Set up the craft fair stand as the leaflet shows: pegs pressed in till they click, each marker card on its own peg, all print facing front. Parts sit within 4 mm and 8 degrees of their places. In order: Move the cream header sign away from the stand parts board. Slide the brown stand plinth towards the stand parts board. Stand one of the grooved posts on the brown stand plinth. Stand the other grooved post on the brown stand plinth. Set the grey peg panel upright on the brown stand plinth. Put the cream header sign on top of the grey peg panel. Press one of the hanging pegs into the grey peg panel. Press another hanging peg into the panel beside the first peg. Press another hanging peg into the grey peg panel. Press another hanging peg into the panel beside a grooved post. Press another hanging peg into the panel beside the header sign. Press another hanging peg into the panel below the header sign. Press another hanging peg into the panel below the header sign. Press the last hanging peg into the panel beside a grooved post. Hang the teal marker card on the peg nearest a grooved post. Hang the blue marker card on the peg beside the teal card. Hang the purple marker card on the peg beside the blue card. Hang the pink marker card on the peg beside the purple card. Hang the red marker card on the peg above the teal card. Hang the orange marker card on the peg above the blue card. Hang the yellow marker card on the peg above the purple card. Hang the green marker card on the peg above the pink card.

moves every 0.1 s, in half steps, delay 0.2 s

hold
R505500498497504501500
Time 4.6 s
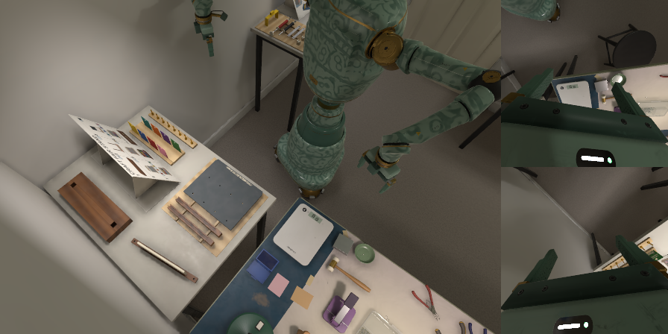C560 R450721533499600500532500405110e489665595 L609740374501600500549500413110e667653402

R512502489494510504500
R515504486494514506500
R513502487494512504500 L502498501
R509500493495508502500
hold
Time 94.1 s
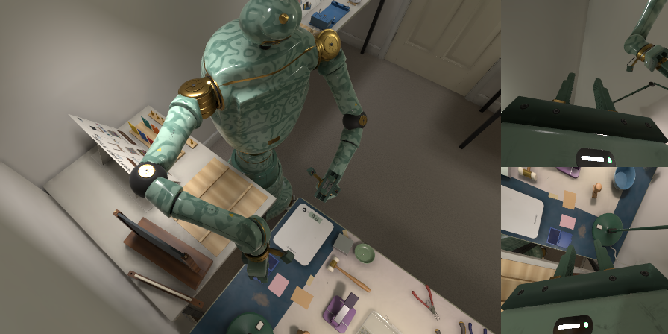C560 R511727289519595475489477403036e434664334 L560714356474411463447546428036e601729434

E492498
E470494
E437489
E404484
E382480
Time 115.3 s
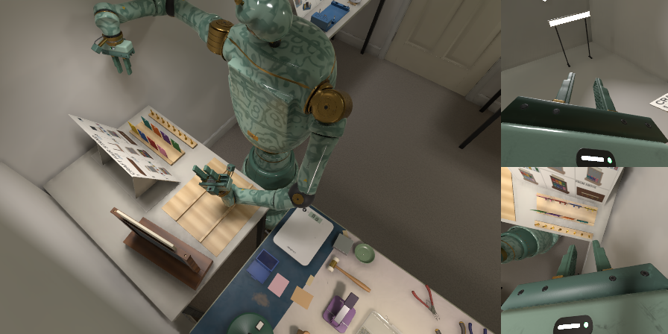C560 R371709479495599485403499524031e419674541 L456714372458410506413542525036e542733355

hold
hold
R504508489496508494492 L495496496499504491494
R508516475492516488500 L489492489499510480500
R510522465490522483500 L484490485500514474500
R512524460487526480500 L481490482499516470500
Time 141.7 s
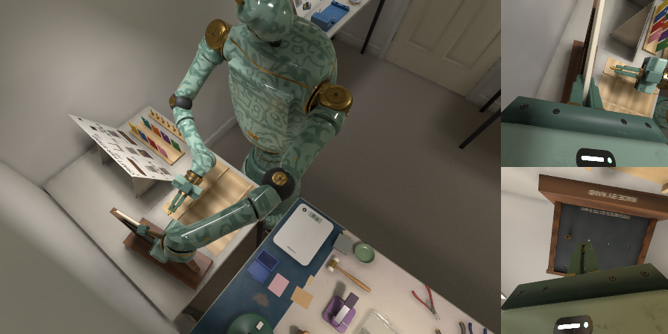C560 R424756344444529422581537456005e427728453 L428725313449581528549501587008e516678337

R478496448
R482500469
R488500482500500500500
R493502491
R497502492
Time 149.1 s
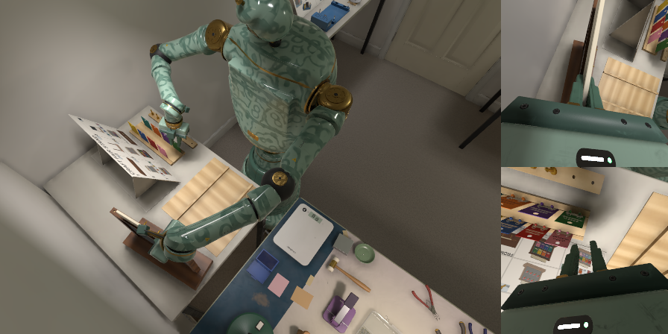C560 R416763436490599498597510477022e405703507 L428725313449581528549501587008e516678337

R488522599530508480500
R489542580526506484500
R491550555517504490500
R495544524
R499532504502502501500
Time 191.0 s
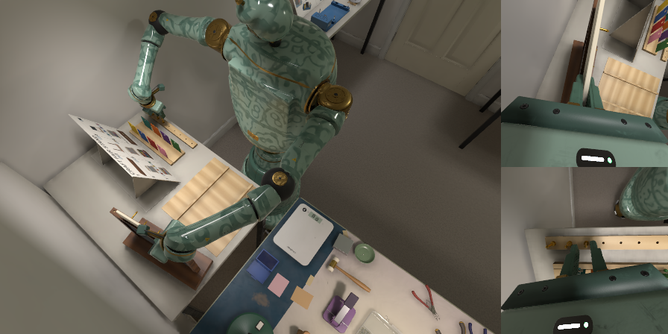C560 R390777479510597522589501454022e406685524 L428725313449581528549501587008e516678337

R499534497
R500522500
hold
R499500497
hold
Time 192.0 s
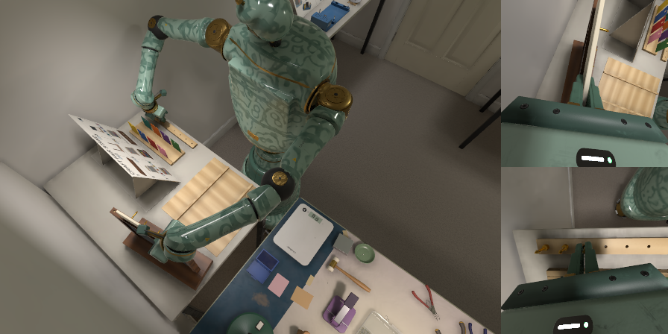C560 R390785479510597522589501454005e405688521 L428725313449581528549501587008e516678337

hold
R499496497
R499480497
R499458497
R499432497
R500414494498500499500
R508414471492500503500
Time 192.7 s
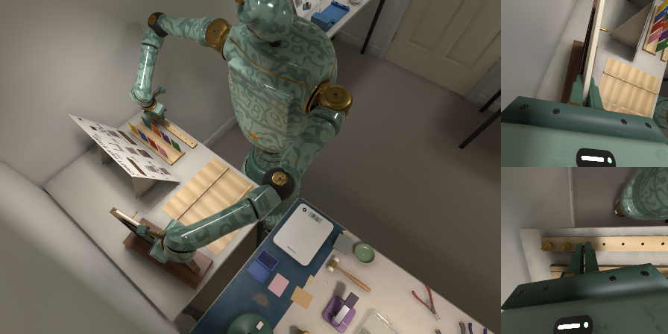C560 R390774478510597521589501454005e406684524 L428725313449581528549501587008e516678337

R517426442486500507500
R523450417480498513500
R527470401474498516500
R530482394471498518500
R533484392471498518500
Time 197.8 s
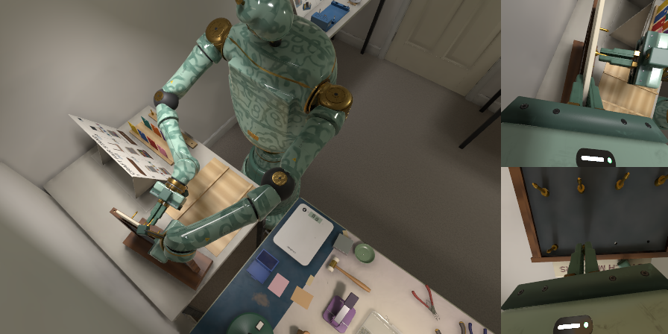C560 R416734328449523417586514451005e418709441 L428725313449581528549501587008e516678337

R496502494
R495502491
R494500489
R492500488
R491500485
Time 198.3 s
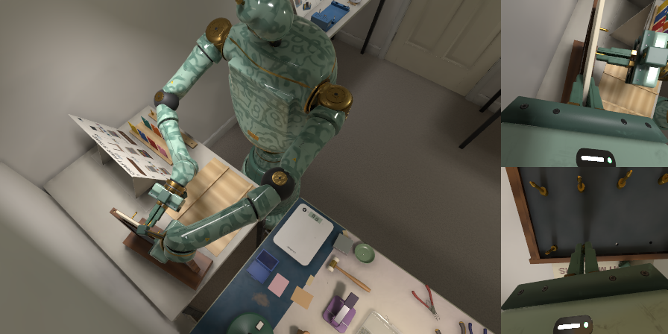C560 R415734327449523417586514451005e419709440 L428725313449581527548501588008e516678337

R490500483
R489500480
R490500483
R489500485
hold
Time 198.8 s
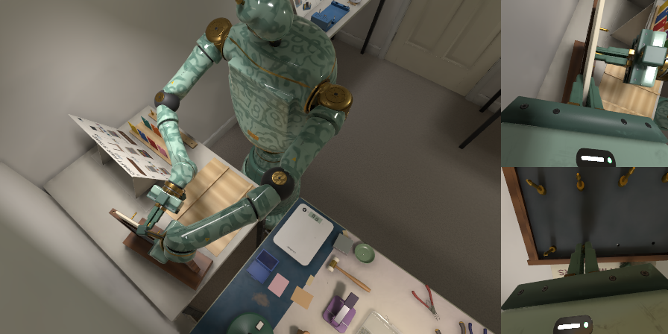C560 R414734325449524417586514451005e420708439 L428725312448581527548502588008e516678337

R491500485500500500500
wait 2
R494500493
R498500499
R502500505e494496504
R504500506
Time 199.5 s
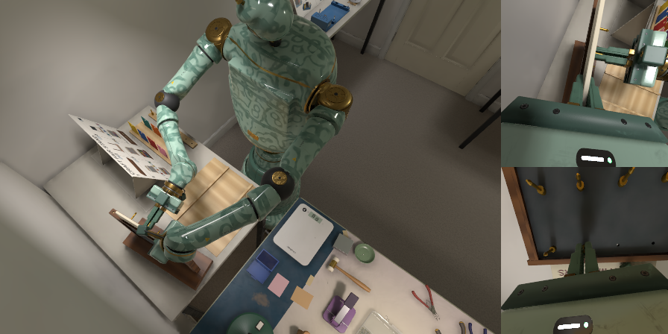C560 R414734326449524417586514451005e419708439 L428725313449581527548501588008e516678337

R503500503
hold
hold
R502500501500500500517
hold
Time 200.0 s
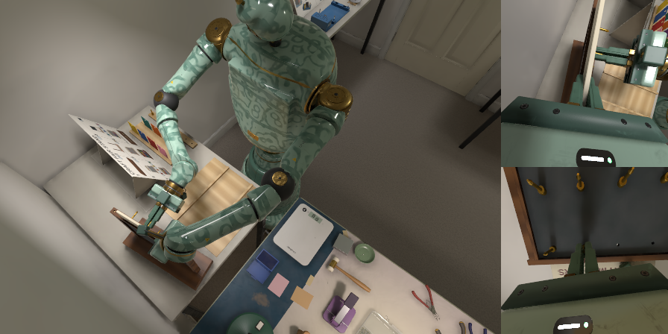C560 R415734326449524417586514451005e419708440 L428725313449581528549501587008e516678337

hold
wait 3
R506502511
R518502535
R524506559503498497500
R519510575509498495500e470514557
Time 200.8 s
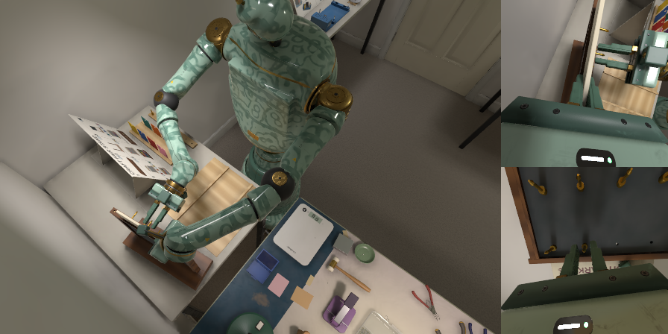C560 R416734329449524417586514451022e418710443 L428725313449581528549501587008e516678337

R506516587515498491500e462502567
R488522594522498483500e454488576
R475526600528498479500e452476582 L500522500
R470526602530498480500e455466583
R470526602530496480500e459460585
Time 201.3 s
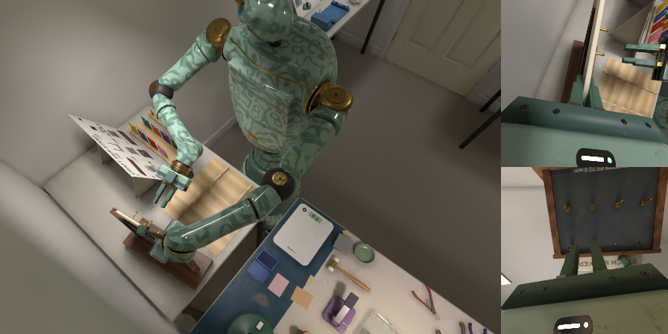C560 R417738354455542421589512455022e407709462 L428725313449581528549501587008e516678337

R471526605531496478500e466456585
R473526604531498478500e473454584
R471524603531498478500e480450582
R471526605531496478500e486450583
R473524605531496478500
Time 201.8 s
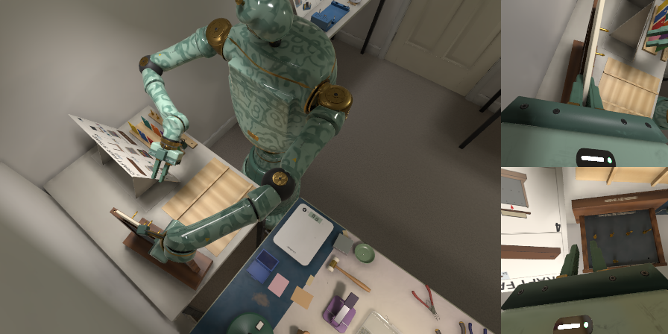C560 R409745382467568435592506461022e399697485 L428725313449581528549501587008e516678337

R473524604531498478500
R473522604530498480500
R473522605530498480500
R472522607530498480500
R472522607530498480500
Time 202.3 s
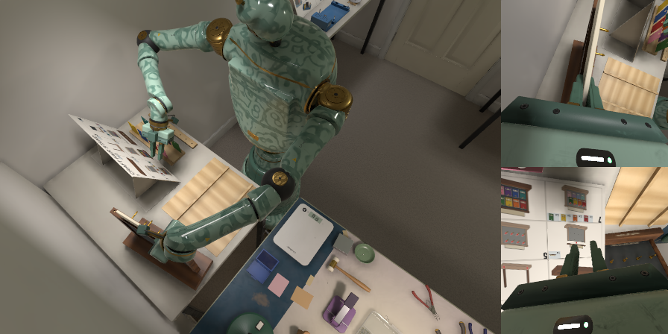C560 R402751411483588455594500465022e399686505 L428725313449581528549501587008e516678337

R473520604529498482500
R473520605530498484500
R472522607529498486500
R471522605530500489500
R471522605530500489500
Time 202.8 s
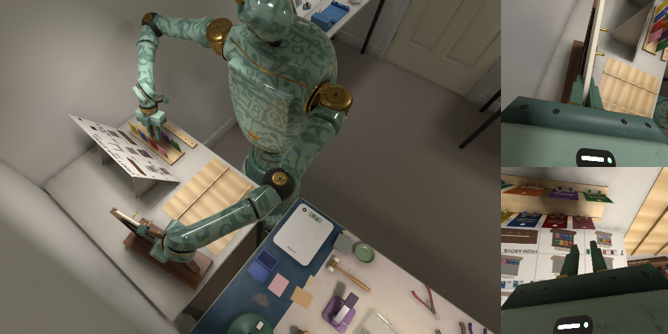C560 R395756437497597477594495466022e404681520 L428725313449581528549501587008e516678337

R470522606530500489500
R470522606530500490500
R470522606531500493500
R470522606530498495500
R473532593527498496500
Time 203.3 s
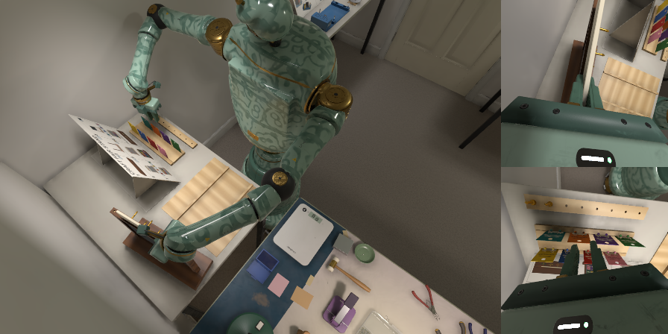C560 R387762468506600507594497465022e407678527 L428725313449581528549501587008e516678337

R479550573523500496500
R486554546514500497500
R493544519506500500500
R497530503
R499518497
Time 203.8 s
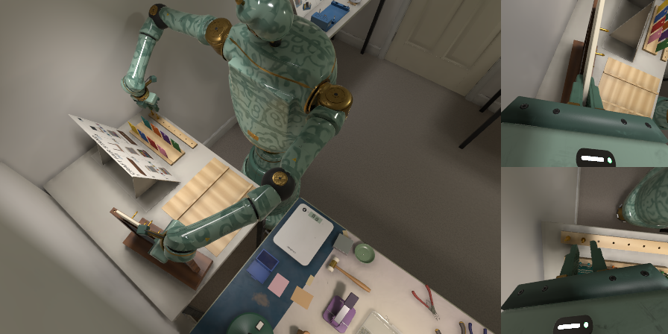C560 R382773485509597522594499465022e407681526 L428725313449581528549501587008e517678337

R499512497
hold
R499502497
hold
hold
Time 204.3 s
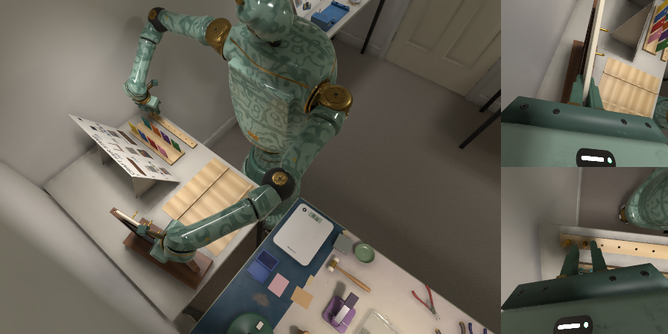C560 R382777485508597523594500465022e407682525 L428725313449581528549501587008e516678337

hold
hold
hold
R501498498
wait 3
R496518500
R496534500
R496540500e490510481
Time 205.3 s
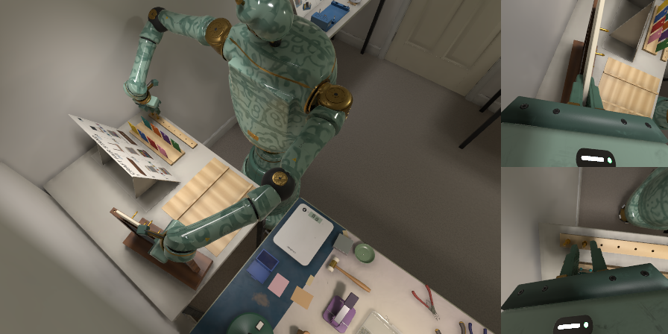C560 R382778485508597523594500465022e406682524 L428725313449581528549501587008e516678337

R498534499
R498520499499502502500
hold
hold
hold
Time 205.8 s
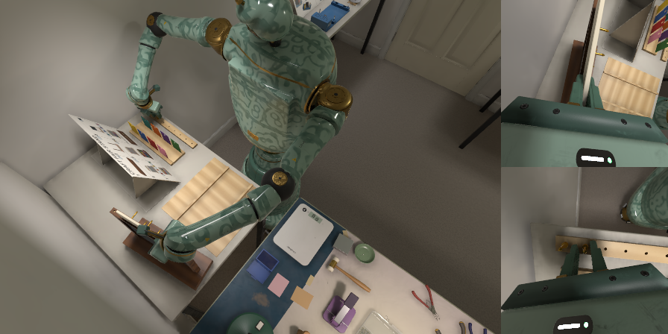C560 R382785485508597523594501465022e405685521 L428725313449581528549501587008e516678337

R499500497500500500478
hold
hold
hold
hold
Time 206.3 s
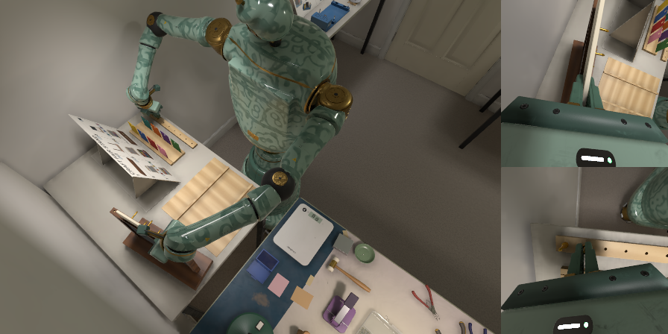C560 R382785485508597522594501465005e405684521 L428725313449581528549501587008e516678337

hold
R499496497
R499480497
R499460497
R501434498
R503416493
R509416471496498500500
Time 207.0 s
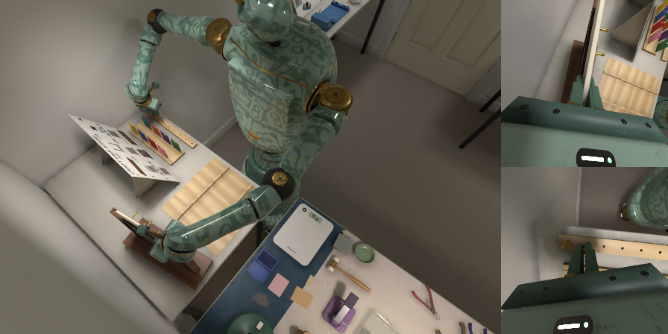C560 R382774485507597522594501465005e407681525 L428725313449581528549501587008e516678337

R516424444489498506500
R523448421485498511500
R530470404480498513500
R531484396476496516500
R532486394476496516500
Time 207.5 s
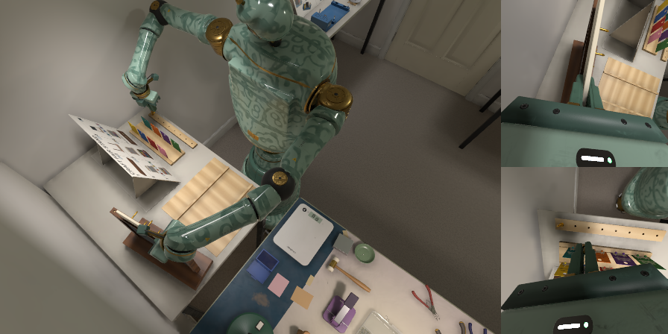C560 R387760470499599511594504466005e408677528 L428725313449581528549501587008e516678337

R532486394474498516500
R532486394474498517500
R532486394475496518500
R532486394476496516500e475514449
R531486396476496516500
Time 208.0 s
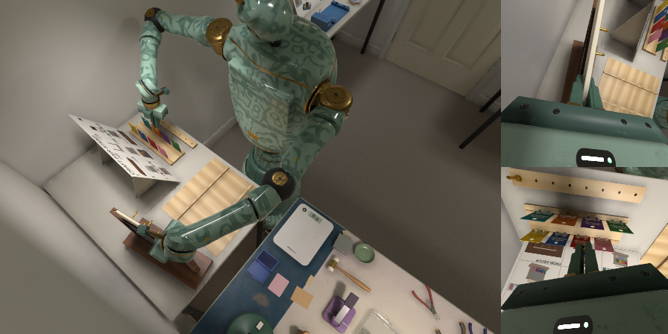C560 R396755442483598488594512467005e403681518 L428725313449581528549501587008e516678337

R531484396474496517500
R531484396474498517500
R531482396476498516500
R532482394475496518500
R531482396475496518500
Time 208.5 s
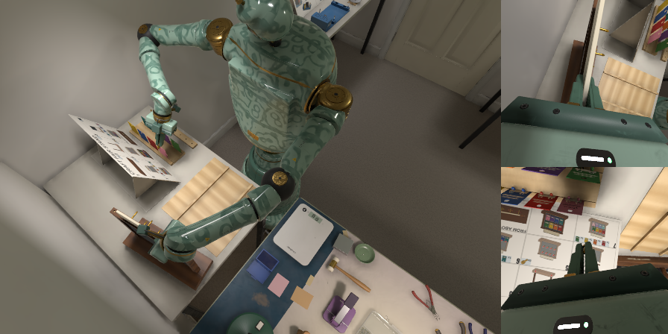C560 R406751414470589466592518466005e398688500 L428725313449581528549501587008e516678337

R531480396475498518500e498528415
R531480396475498518500e504528411
R533480397475496518500e511530414
R533478397475496518500
R533478397475496518500
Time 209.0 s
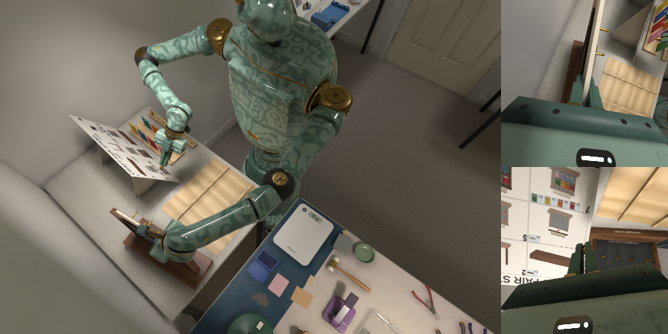C560 R415745387458573446590524463005e398696477 L428725313449581528549501587008e517678337

R532478399475498518500
R532476399474498517500e532522420
R534476399474496517500e536516422
R532476399475496518500e542514424
R534478399476496516500e548512424
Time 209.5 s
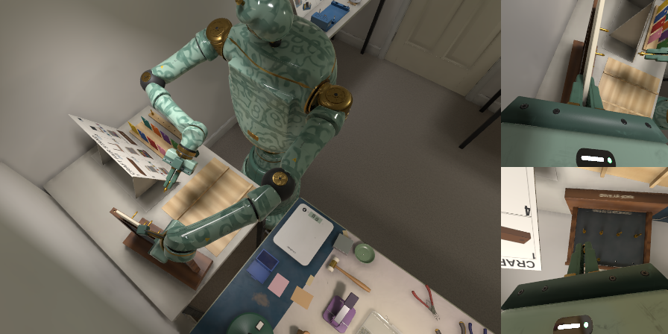C560 R425738360450551430586528459005e407703455 L428725313449581528549501587008e517678337

R534476399476496516500e552508426
R532476401476496516500e553504429
R519480404481498516500e550494434
R505486413485498511500e545488443
R491492436491498507500e531486461
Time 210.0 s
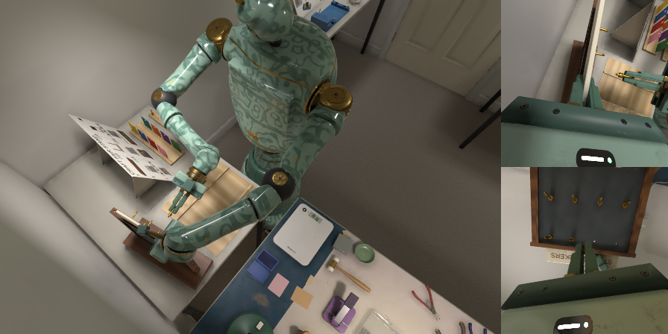C560 R434732334446527421583531454005e421704435 L428725313449581528549501587008e516678337

R486498460
R486500477
R488502487
R492502493
R495502496
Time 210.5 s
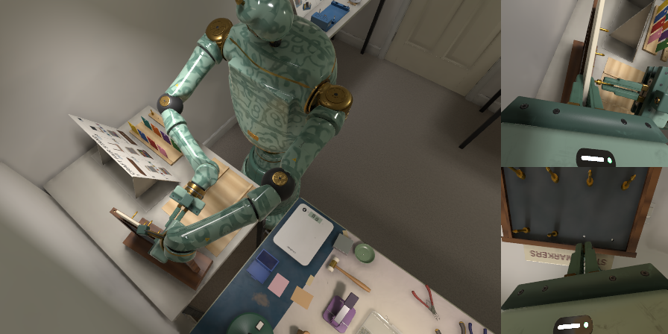C560 R433730323446522419583532453005e426702429 L428725313449581528549501587008e516678337

R497502497
hold
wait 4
R498504499
hold
hold
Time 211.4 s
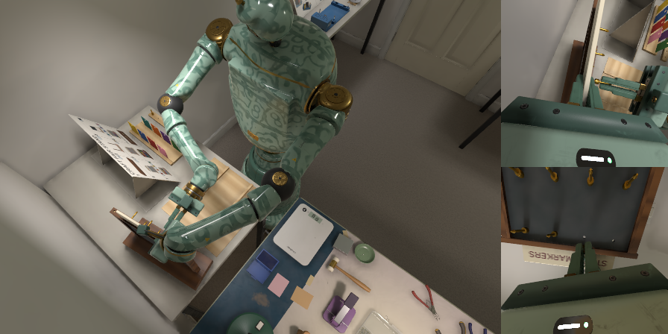C560 R432730323446522419583532453005e426701428 L428725313449581528549501587008e516678337

hold
R495510496
R491518494500502500500
R490518492
R491512490
R491508490
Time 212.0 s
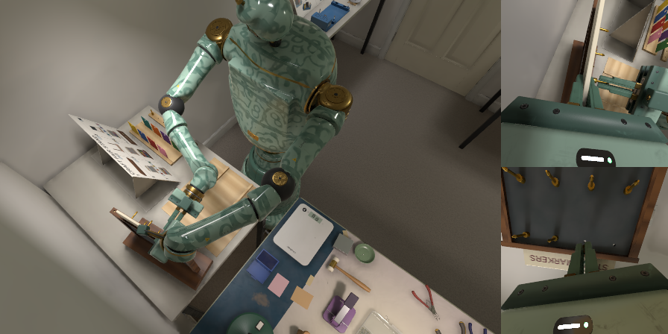C560 R431733322445522420582532453005e427703428 L428725313449581528549501587008e516678337

R493504491
R493502491
R495502491
R496502494
R496502494
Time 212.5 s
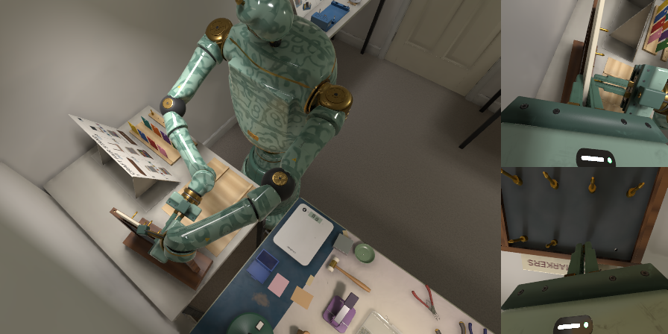C560 R429734320445522420582532453005e428702427 L428725313449581528549501587008e516678337

R495502491
R494502489
R491500485
R490500483
R488500482
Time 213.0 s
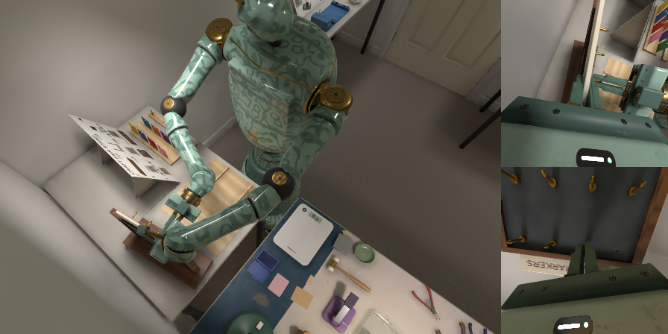C560 R429734319445522420582532453005e429702426 L428725313449581527548501588008e516678337

R488500482e506488490
R489500485
R488500482
R489500485498500499500
hold
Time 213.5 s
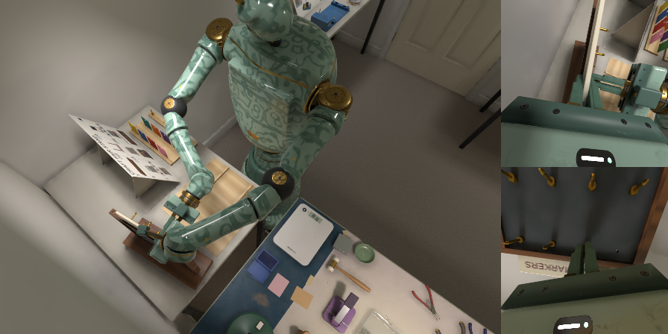C560 R428734317445523420582532453005e430701425 L428725312448581526548502588008e516678337

hold
R494500493
R498500499
R500502504
R503502508
hold
